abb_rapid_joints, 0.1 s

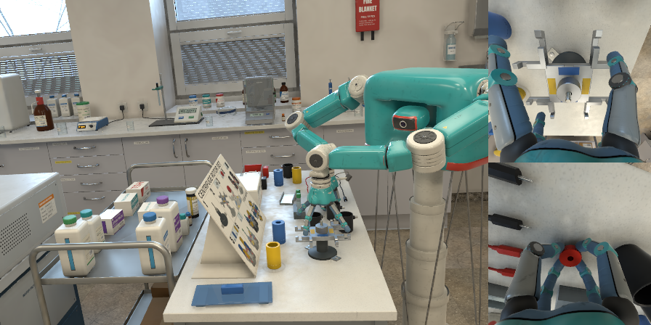R joints 32 58 -68 130 48 -83 54, 262 -250 15, 0 -1 -100, 92 39 0, 26, tips 0 -19 123, 21 0 123, 0 20 123, -19 0 122. L joints 72 10 -65 58 -112 86 -112, 507 6 99, 1 0 -100, -99 -15 -1, 126, tips 0 73 123, 96 0 109, 0 -73 123, -96 0 108. Torso joints 561. Base. Camera 1330 990 679, -48 -83 -28, -85 52 -8
T_ROB_R: MoveAbsJ [31.8,57.9,-68.4,129.7,48.4,-83.2,53.5], vmax, fine, tool0;
T_ROB_R: g_MoveTo 26.0;
T_ROB_R: Set_thumb [0.0,-19.5,122.6];
T_ROB_R: Set_index [21.3,0.0,123.1];
T_ROB_R: Set_middle [0.0,19.9,122.9];
T_ROB_R: Set_ring [-18.6,0.0,122.5];
T_ROB_L: MoveAbsJ [71.7,9.6,-65.5,57.9,-111.8,86.5,-112.4], vmax, fine, tool0;
T_ROB_L: g_MoveTo 126.1;
T_ROB_L: Set_thumb [0.0,72.9,123.2];
T_ROB_L: Set_index [95.9,0.0,108.5];
T_ROB_L: Set_middle [0.0,-72.5,123.0];
T_ROB_L: Set_ring [-96.5,0.0,108.3];
Set_torso [560.8];
Set_base [0.0,0.0,0.0];

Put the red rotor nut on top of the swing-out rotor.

T_ROB_R: MoveAbsJ [32.4,58.2,-67.8,130.8,49.4,-84.1,54.0], vmax, fine, tool0;
T_ROB_R: g_MoveTo 10.9;
T_ROB_R: Set_thumb [0.0,-5.5,115.4];
T_ROB_R: Set_index [-0.5,0.0,111.5];
T_ROB_R: Set_middle [0.0,-1.4,111.5];
T_ROB_R: Set_ring [1.1,0.0,112.8];
T_ROB_L: MoveAbsJ [72.4,10.9,-64.7,60.2,-110.9,87.7,-111.5], vmax, fine, tool0;
T_ROB_L: Set_thumb [0.0,73.0,123.1];
T_ROB_L: Set_index [96.2,0.0,108.2];
T_ROB_L: Set_middle [0.0,-73.2,123.5];
T_ROB_L: Set_ring [-95.9,0.0,108.5];
